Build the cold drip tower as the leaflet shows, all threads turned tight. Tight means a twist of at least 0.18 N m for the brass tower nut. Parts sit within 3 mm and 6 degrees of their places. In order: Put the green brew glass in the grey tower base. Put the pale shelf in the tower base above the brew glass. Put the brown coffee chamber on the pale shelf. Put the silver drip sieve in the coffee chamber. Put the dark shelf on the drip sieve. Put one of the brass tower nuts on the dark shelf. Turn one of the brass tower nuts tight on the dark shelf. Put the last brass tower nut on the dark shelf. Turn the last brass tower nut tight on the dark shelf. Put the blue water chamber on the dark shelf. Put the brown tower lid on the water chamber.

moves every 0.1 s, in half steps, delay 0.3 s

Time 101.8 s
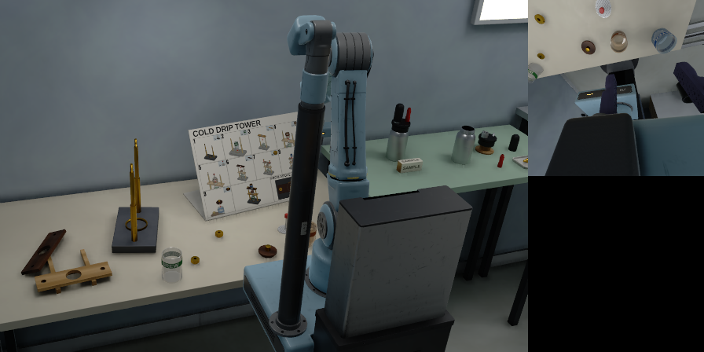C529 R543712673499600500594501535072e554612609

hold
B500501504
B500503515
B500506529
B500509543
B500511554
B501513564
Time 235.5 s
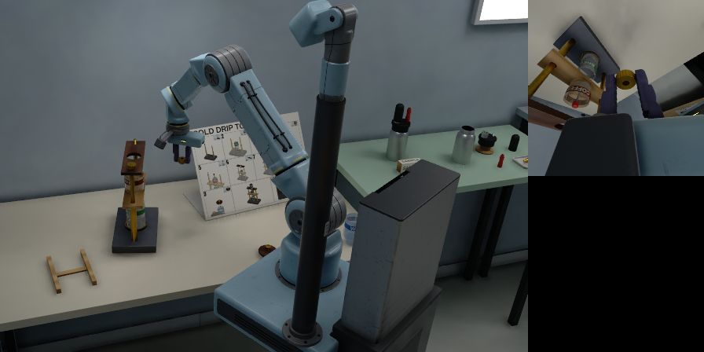C529 R441721677500600500599500486024e482631620

R426456516500450500500
R435466514500454500500
R447478511498462500500
R457486509500468500500
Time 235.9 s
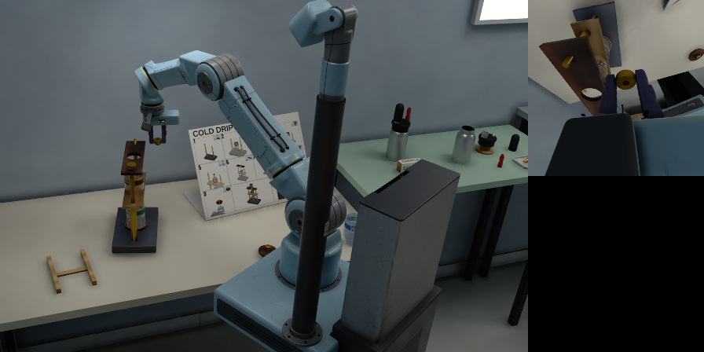C529 R425711680501600500597499523024e478637623

R471496506500476502500
R482504502500484502500
R492506502500492500500
hold
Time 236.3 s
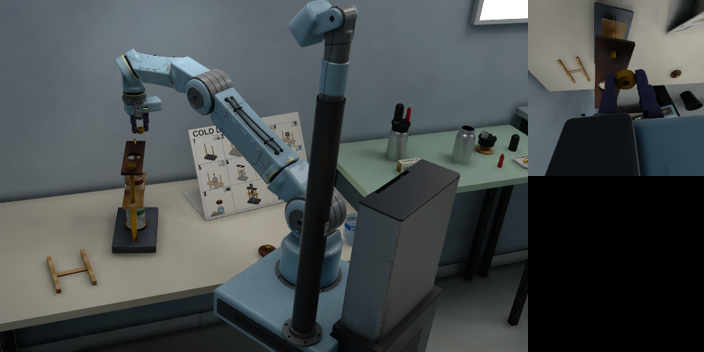C529 R412705683501600500584499554024e472651628

hold
hold
hold
hold
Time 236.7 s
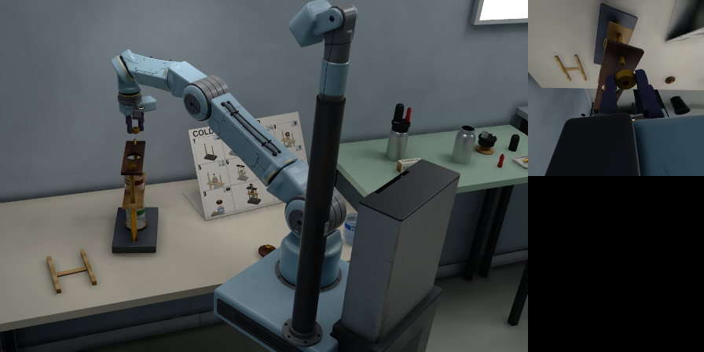C529 R411706683500600500582500558024e471652628

R500500500
hold
R500500500500498500500
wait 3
R498502500
R498504500
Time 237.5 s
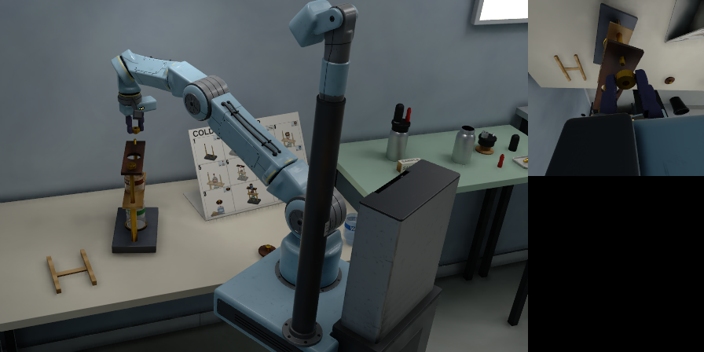C529 R411706683500600500581500559024e471652628

R498508500
R498508500
R498510498500502500500
R498510498
R498510498
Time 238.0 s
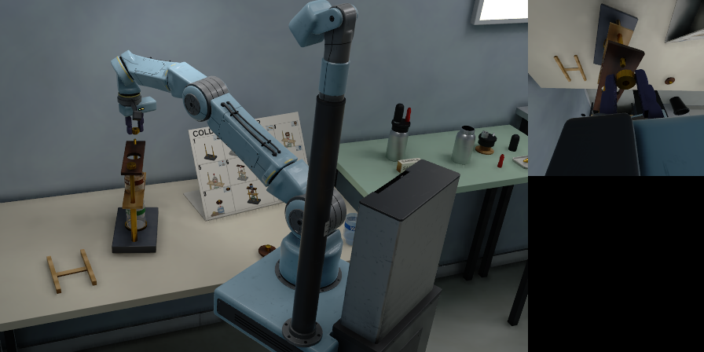C529 R410707683500600500581500559024e471653628

R498510500
R500510500
R500510500
R500510500
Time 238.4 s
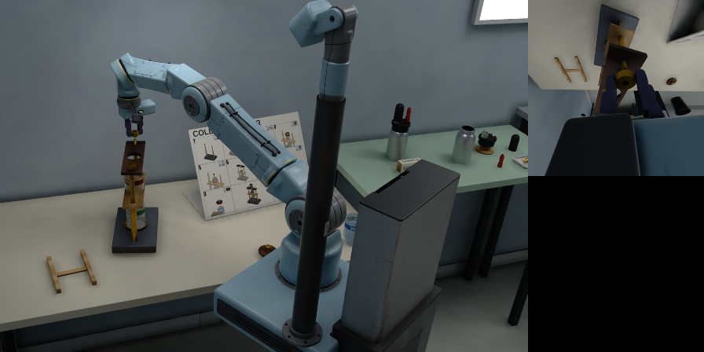C529 R410709683500600500582500558024e470654628

R500510500
R500510500
R500512498
R500512498
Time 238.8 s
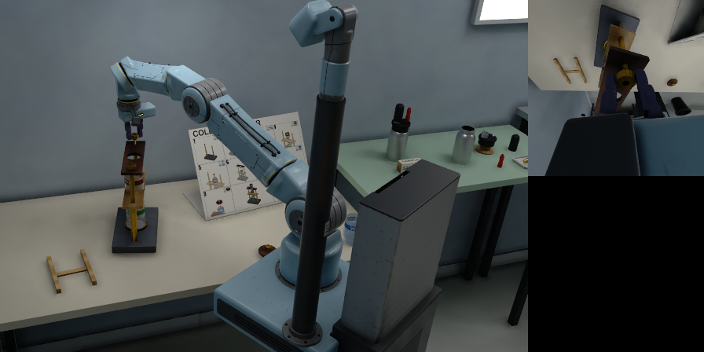C529 R410712683500600500582499558024e470654629

R500506498
R500506498
hold
hold
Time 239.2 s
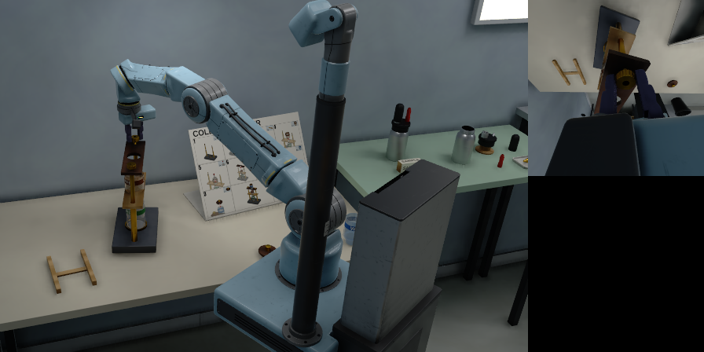C529 R410714683500600501582499558025e470655629

R498502498498524502500
R496502501498550502500
R495504503500578500500
R495504505500598502500
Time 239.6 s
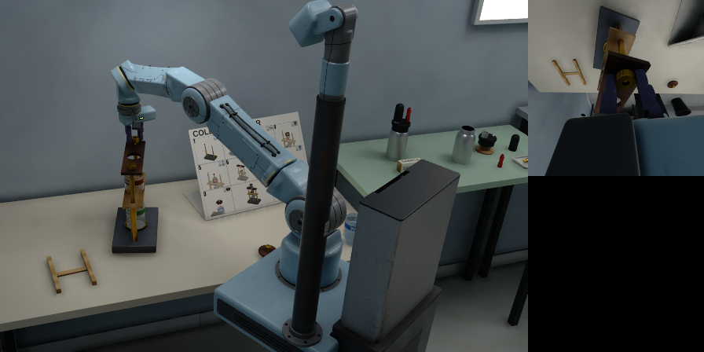C529 R410714683500600501583500556024e470655629

R497502507500606502500
R500502508498608502500
R501502506500608502500
R503502505500608502500
